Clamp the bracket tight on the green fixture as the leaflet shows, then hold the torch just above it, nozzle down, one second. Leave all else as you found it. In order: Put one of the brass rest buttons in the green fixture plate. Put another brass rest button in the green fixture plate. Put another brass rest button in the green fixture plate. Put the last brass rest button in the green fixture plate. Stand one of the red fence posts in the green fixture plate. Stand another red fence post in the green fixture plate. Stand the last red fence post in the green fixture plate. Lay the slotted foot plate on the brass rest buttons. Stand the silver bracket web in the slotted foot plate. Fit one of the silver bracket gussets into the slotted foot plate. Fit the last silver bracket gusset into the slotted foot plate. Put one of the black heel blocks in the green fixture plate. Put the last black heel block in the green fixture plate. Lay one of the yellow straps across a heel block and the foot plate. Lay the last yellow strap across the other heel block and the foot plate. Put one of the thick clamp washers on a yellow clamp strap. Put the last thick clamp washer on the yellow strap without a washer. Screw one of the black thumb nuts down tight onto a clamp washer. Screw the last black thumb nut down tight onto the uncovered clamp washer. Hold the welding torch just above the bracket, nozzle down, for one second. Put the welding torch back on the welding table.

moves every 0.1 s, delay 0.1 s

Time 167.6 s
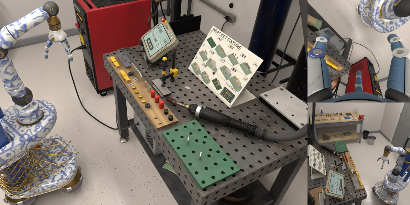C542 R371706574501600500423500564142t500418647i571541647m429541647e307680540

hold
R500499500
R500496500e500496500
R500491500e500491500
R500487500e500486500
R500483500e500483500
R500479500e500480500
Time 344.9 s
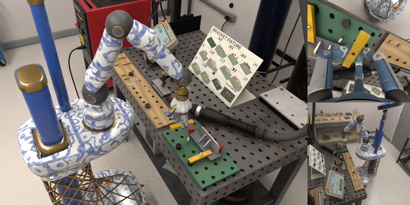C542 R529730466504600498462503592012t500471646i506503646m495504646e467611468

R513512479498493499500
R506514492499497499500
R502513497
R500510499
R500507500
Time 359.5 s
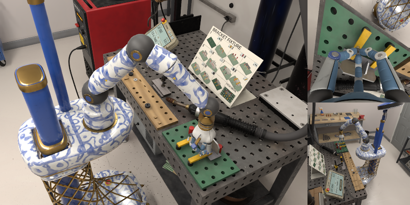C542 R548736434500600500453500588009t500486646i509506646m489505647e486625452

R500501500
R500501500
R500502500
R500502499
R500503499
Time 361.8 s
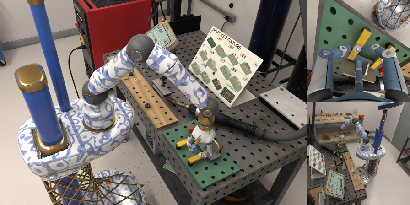C542 R547735435500600500453501588047t500468647i527515646m473516646e485624453

R484489530500498501500
R476495546500498501500
R471499555500498501500
R468500560500498500500
R468501561501498500500
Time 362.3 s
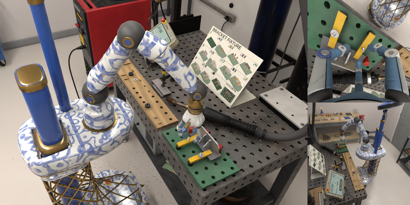C542 R535732458500600499450501587050t500467647i529516646m472517647e475615463

R468501561501498501500
R468501560500498501500
R468501561500498501500
R468501560501498501500
R469501560501498501500
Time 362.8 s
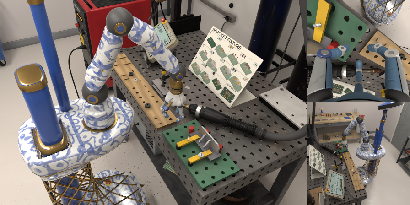C542 R520733486500600499448501585050t500467647i529516646m472517647e467611473

R469501560501498501500
R468501561501498501500
R468501560501498501500
R469501561501497501500
R469501561
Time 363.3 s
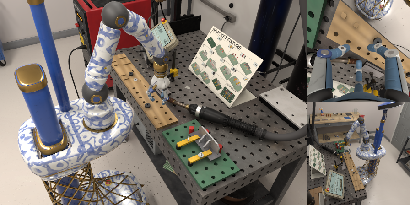C542 R503733517500600499445501583050t500467647i529516646m472517647e462610483

R469501561501498501500
R468502561501498501500
R468502562501498500500
R468502562501497500500
R468501562
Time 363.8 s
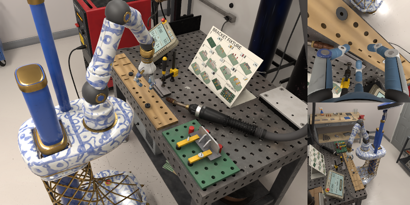C542 R486734548500600499441501581050t500467647i529516646m472517647e463613496

R469502561501498501500
R470503559500498501500
R472505554501498500500
R480513538501498500500
R489520521
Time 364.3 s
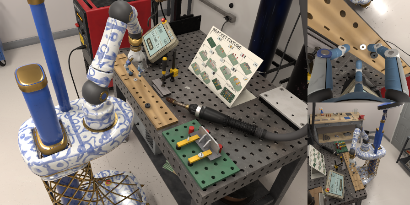C542 R471736578500600499438500579050t500467647i529516646m472517647e463621514

R497520508
R499516502
R500510500
R500507500
hold
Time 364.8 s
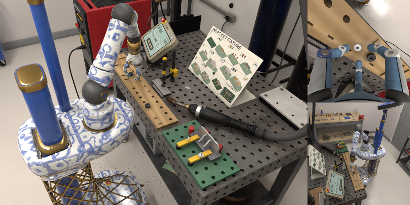C542 R469744581499600500438500578050t500467647i529516646m472517647e464627522

hold
hold
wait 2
R501504499500501500500t500505500i496498500m504497500
R502508498
R502511498t500505500i496498500
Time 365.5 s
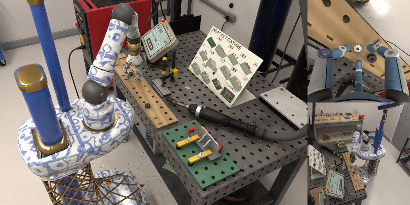C542 R469746581499600500438500579046t500469647i527515646m473515647e465627522

R502511499t500505500i496498500m504498500
R501508500t500505500i496498500m504498500
R500505500t500505500i496498500m504498500
R500503500t500505500i496498500m504498500
Rt500505500i496498500m504498500
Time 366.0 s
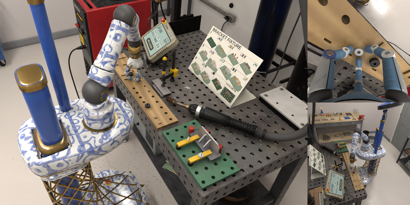C542 R470750581500600500438500579031t500478647i521512646m479512646e466629524

Rt500505500i496498500m504498500
Rt500505500i496498500m504498500
Rt500505500i496498500m504498500
Rt500505500i496498500m504497500
Rt500505500i496497500m504497500
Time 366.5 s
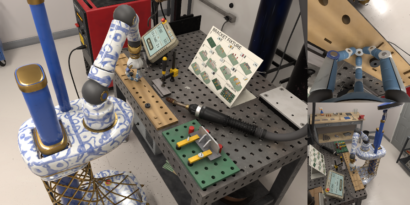C542 R470750581500600500438500579019t500484647i516510646m484509647e466629524

Rt500505500i496497500m504497500
Rt500502499i498499499m502499499
Rt500505497i494497496m506497496
Ri494497496m507496496
Rt500506497i493496497m507496497
Rt500504498i493496497m507496497
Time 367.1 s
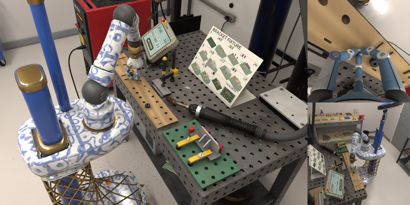C542 R470750581500600500438500579010t500490645i513507645m488507645e466629524

Rt500505498i492496496m508496496
R500499499t500506498i491495496m509495496
R500491499t500507497i489495495m510495495
R500479499i488494494m511494494
R502464497
R506456490
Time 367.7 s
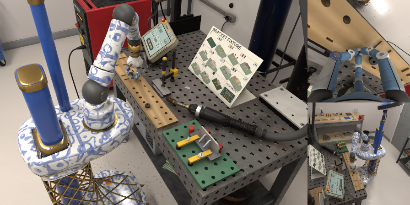C542 R470746580500600500438500579009t500490646i513507646m488506646e465627522

R515464473500501500500
R524478455500502500500
R529490445500503500500
R531496441
R531499441499502500500
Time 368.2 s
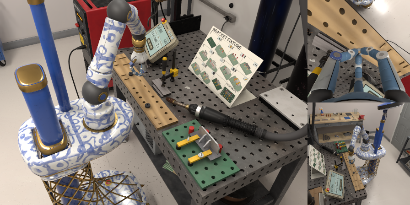C542 R479731564500600501440499580009t500490646i512506646m488506646e462616504

R530499442499502500500
R531499442499503500500
R531499441
R531499441499502500500
R531499441499502500500
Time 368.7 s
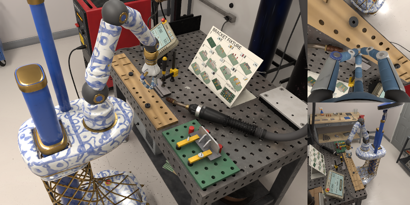C542 R495731534500600501443499582009t500490646i512506646m488506646e460610489

R531499442499503500500
R531499441499503500500
R531499441
R531499441499502499500
R532499441499503499500
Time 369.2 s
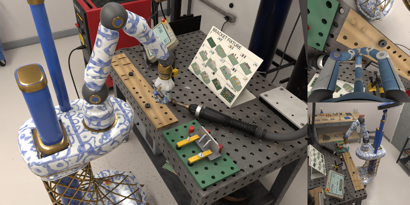C542 R513730500499600501447499585009t500490646i512506646m488506646e462609477

R531499442
R531499441499502500500
R531499442499502500500
R530499444500503500500
R527500449
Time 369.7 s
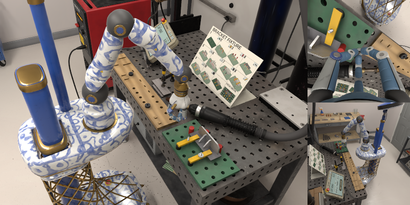C542 R527730473499600500450499587009t500490646i512506646m488506646e469612469

R521504461499502499500
R514508474
R507510488
R503511496
R500510500
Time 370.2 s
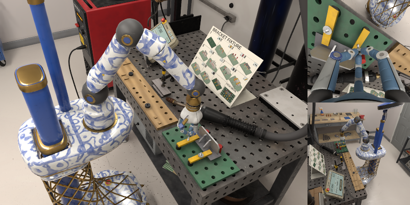C542 R537732456499600500453499588009t500490646i512506646m488506646e476616462

R500507501
hold
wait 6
R500500500
R500501500
R501503500
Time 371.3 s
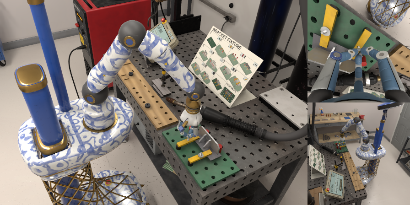C542 R537735456500600500453500588009t500490646i512506646m488506646e478617462

R501503500
R500503500
R500502500
hold
R500501500
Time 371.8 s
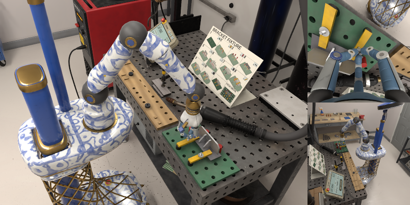C542 R537737456499600500453500588009t500490646i512506646m488506646e479618462

R500502500
hold
R500500500
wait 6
R500500500
R500501500
hold
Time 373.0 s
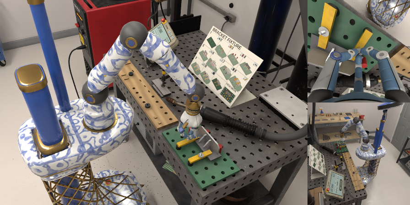C542 R537737456500600500453500588009t500490646i512506646m488506646e479618462

R500501500
R500502500
R500504500
R500505500
R500505500
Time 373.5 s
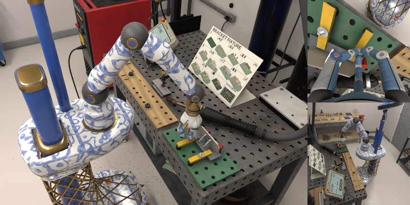C542 R537739456499600500453500588009t500490646i512506646m488506646e480619462

R500504500
R500504500
R500504500
R500505500
hold
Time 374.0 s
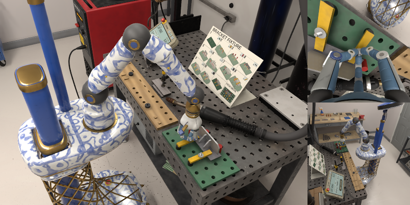C542 R537741456499600500453500588009t500490646i512506646m488506646e482620461

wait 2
Ri489495494
R500498500t500499499i496498497m504499497
R500497500t500487501i507505500m493505500
R500496500t500482501i514509501m486509501
R500488500t500482502i515509502m485509502
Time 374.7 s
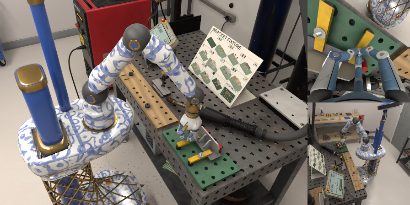C542 R537741456500600500453500588017t500483646i514508645m486508645e482620461

R498481503t500490500i510506501
R491482516500498500500
R483488531500496500500
R476495547500494500500t500499500
R470498556500492500500
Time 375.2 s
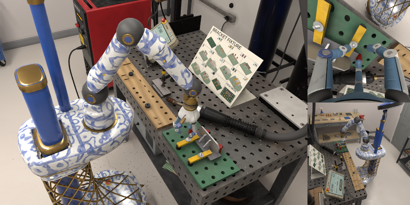C542 R534734462500600500450500587046t500470646i527516647m473515647e475615465

R468500560500492501500
R467500562501492501500
R467500562501492501500
R467500561501492501500
R467500560500492501500
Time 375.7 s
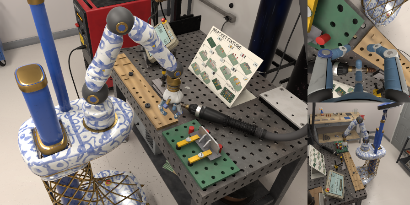C542 R517734493500600500439500579047t500469646i527516647m473516647e466611476

R467501561501492500500
R467501562501492500500
R468500561501492501500
R468500562501492501500
R468501561501492501500
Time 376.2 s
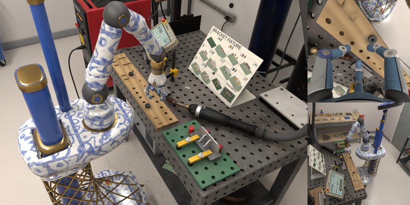C542 R500734524501600499428501570047t500469646i527516647m473516647e463610486

R468501561501492501500
R467501562501492501500
R468501562501492500500
R468501561501492500500
R467501562501492500500
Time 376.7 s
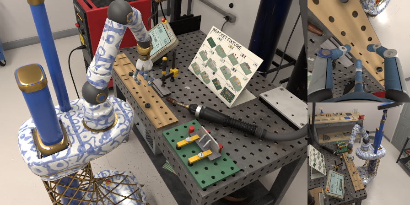C542 R481735559500600499418501557047t500469646i527516647m473516647e465617505

R468501561501492500500
R469501559501492500500
R471502555501493501500
R478508541501495500500
R486515526501497500500
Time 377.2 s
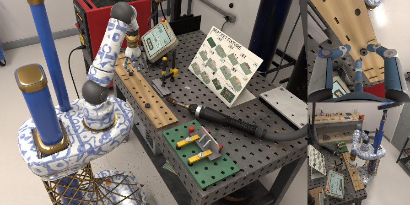C542 R466735586500600499412500547047t500469646i527516647m473516647e464626521

R494517512501498500500
R499515504
R501511500
R500507499
hold
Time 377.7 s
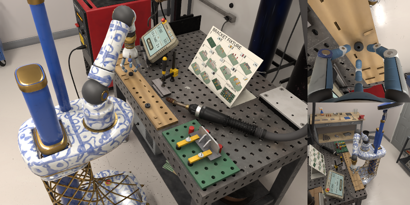C542 R462742593500600500410500544047t500469646i527516647m473516647e464632528

R500501500
hold
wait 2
R500504498t500505500i495497500m505497500
R501509497
R501512497t500505500i495497500m505497500
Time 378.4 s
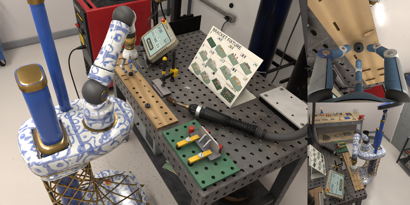C542 R462744593500600500410500544042t500471647i525515647m475514647e464633529

R500513498t500505500i495497500m505497500
R500510499t500505500i495497500m505497500
R500506499t500505500i495497500m505497500
R500503499t500505500i495497500m505497500
Rt500505500i497499500m501500500
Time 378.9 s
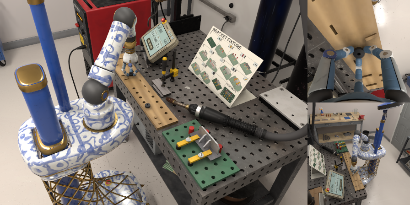C542 R463749592500600500410500544027t500479647i519511647m481511647e465635530

Rt500504498i494496497m507496497
Rt500508496i488493493m513492493
Rt500512494i483490490m518489490
Rt500512494m517490490
R500498500m517491491
R500489500
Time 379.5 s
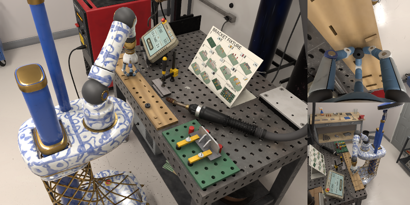C542 R463750592500600500410500544023t500480646i517510646m483509646e465635530

R501477499i485491492
R504462494
R508456486t500510496i487492493m514492493
R518465467t500511495i485491492m515491492
R527481450499499500500t500512495m516491492
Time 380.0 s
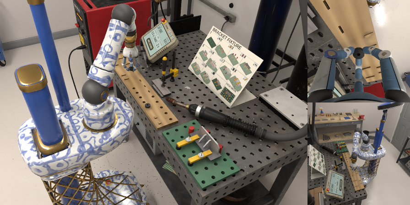C542 R464736590500600501410500544023t500480646i517510646m483510646e464627523

R532493441499498501500
R533497438500498501500
R533499438500498500500
R533499439499498500500
R533499439499498500500
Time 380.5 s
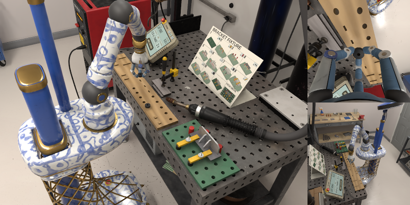C542 R480731561500600501409499541023t500480646i517510646m483509646e465615501

R533499438499498500500
R533498439
R532499440499499500500
R533499439499498500500
R533499439
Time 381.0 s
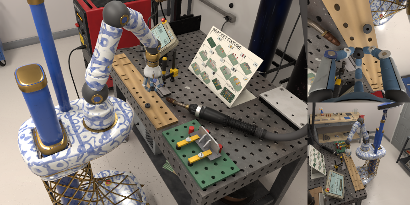C542 R497731530500600501408499538023t500480646i517510646m483509646e462610485

R533499439499498499500
R532499440499498499500
R533499439
R533499439500498500500
R533499440
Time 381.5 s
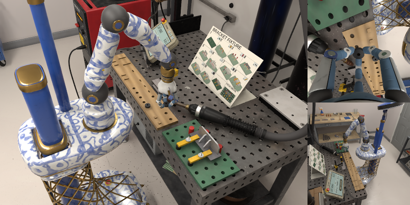C542 R514730498500600501406499535023t500480646i517510646m483509646e463610474

R534499439499498499500
R534500439e517508482
R533500439499498499500
R533499439
R534499438499498499500
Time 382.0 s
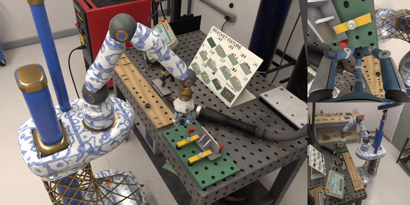C542 R531730467499600501405499532023t500480646i517510646m483509646e471613464

R532500442e518518470
R530501446499498499500e515520462
R524503456e512520464
R517506469e509517472
R509510485500500499500e506512483
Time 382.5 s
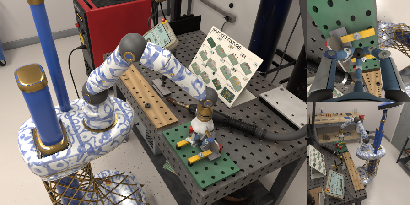C542 R547730438499600500404499529023t500480646i517510646m483509646e480623447

R504512495t500511495i488492493m513492493e504508490
R501510500t500509496i490493495m511494495e502505493
R500506501e501503494
R500503501
hold
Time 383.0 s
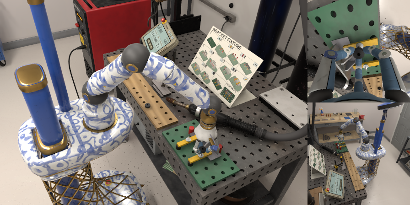C542 R549735434500600500404500529024t500480646i517509646m483510646e482627440

R500500500
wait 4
R499500499
R498501499
R498501498e497502494
R498501498e497503492
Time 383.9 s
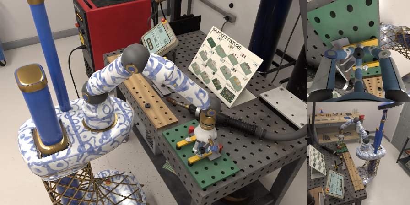C542 R549735434500600500404500529024t500480646i517509646m483510646e482627440

R499503499e499503494
R499504500e501502497
R500505501
R500504500
R500505500
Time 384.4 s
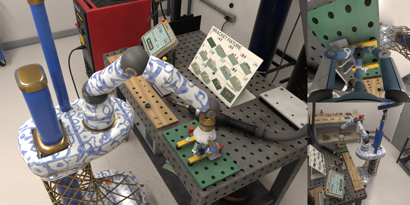C542 R548737433500600500404500529024t500480646i517509646m483510646e482628438

R500500500t500510496i488493494m512492494
Ri487493494
R500500500
hold
hold
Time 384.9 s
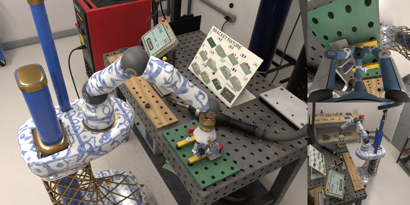C542 R548737433500600500404500529024t500480646i517510646m483509646e482628438

hold
R500499500
R500497500
R500496500
R500497500
R500498500
